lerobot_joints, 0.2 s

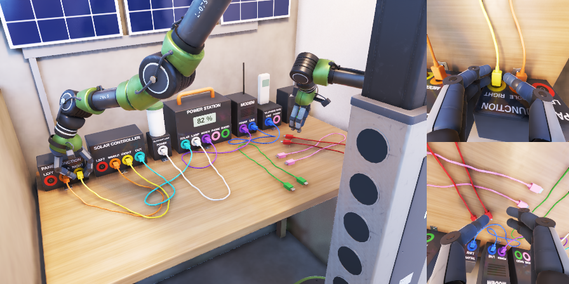R joints -29 -20 116 -41 -90 -86, 359 -149 105, 13 6 -99, -43 90 0, 29, tips 0 -24 145, 12 23 146, -12 23 147. L joints 35 31 46 -29 -55 -114, 549 582 47, 6 -11 -99, 6 99 -11, 20, tips 0 18 143, 12 -20 146, -12 -20 147. Torso joints 734. Base. Camera -447 606 584, 80 -41 -45, -47 -88 -4
{"right_j1.pos": -29.2, "right_j2.pos": -20.3, "right_j3.pos": 115.8, "right_j4.pos": -40.7, "right_j5.pos": -90.2, "right_j6.pos": -85.7, "right_grip.pos": 23, "right_thumb_x.pos": 0.0, "right_thumb_y.pos": -23.6, "right_thumb_z.pos": 145.0, "right_index_x.pos": 11.5, "right_index_y.pos": 23.0, "right_index_z.pos": 146.4, "right_middle_x.pos": -11.5, "right_middle_y.pos": 22.7, "right_middle_z.pos": 146.6, "left_j1.pos": 35.1, "left_j2.pos": 30.8, "left_j3.pos": 46.0, "left_j4.pos": -29.2, "left_j5.pos": -55.4, "left_j6.pos": -114.4, "left_grip.pos": 16, "left_thumb_x.pos": 0.0, "left_thumb_y.pos": 17.7, "left_thumb_z.pos": 143.5, "left_index_x.pos": 11.5, "left_index_y.pos": -19.9, "left_index_z.pos": 146.5, "left_middle_x.pos": -11.5, "left_middle_y.pos": -19.7, "left_middle_z.pos": 147.2, "t1.pos": 733.7, "forward.pos": 0.0, "left.pos": 0.0, "turn_left.pos": 0.0}

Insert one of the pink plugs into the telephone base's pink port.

{"right_j1.pos": -38.0, "right_j2.pos": -24.4, "right_j3.pos": 116.5, "right_j4.pos": -37.9, "right_j5.pos": -77.6, "right_j6.pos": -98.3, "right_grip.pos": 23, "right_thumb_x.pos": 0.0, "right_thumb_y.pos": -23.7, "right_thumb_z.pos": 145.0, "right_index_x.pos": 11.5, "right_index_y.pos": 23.1, "right_index_z.pos": 146.3, "right_middle_x.pos": -11.5, "right_middle_y.pos": 22.4, "right_middle_z.pos": 146.5, "left_j1.pos": 34.0, "left_j2.pos": 22.4, "left_j3.pos": 63.8, "left_j4.pos": -27.8, "left_j5.pos": -63.4, "left_j6.pos": -117.0, "left_grip.pos": 24, "left_thumb_x.pos": 0.0, "left_thumb_y.pos": 24.4, "left_thumb_z.pos": 145.0, "left_index_x.pos": 11.5, "left_index_y.pos": -23.0, "left_index_z.pos": 146.8, "left_middle_x.pos": -11.5, "left_middle_y.pos": -23.7, "left_middle_z.pos": 147.1, "t1.pos": 733.7, "forward.pos": 0.0, "left.pos": 0.0, "turn_left.pos": 0.0}
